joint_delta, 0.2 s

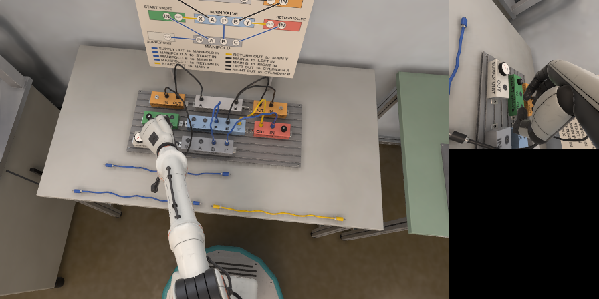R joints -24 11 118 -81 -4 44, 649 264 103, 46 -16 -87, 55 83 13, 8, tips 24 46 154, 25 88 157, 9 61 105, -14 57 94, -30 55 85. Torso joints 469. Base. Camera 231 6 1230, 32 3 -95, 10 -100 0

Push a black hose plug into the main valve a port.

R573475537368337715500t499500500i500500500m500501500r500500500l500500500
